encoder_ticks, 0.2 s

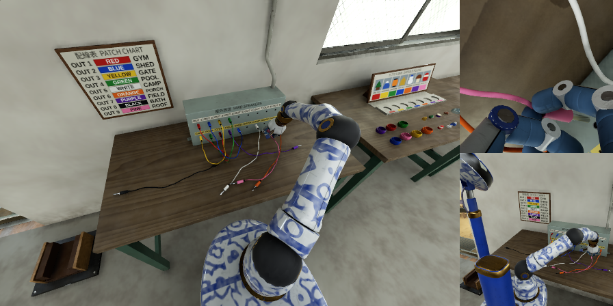R joints 56 56 41 76 -32 40 -17, 630 -299 46, 38 1 -93, 92 6 38, 14, tips 0 28 101, 8 0 130, -8 0 130. Torso joints 483. Base. Camera 16 128 705, 63 -19 -75, -29 -96 0
2685,2687,2517,2916,1683,2504,1856,14,0,28,101,8,0,130,-8,0,130,483,0,0,2048

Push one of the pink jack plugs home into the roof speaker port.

2684,2685,2515,2918,1681,2499,1859,11,0,28,101,-6,0,120,5,-2,120,483,0,0,2048
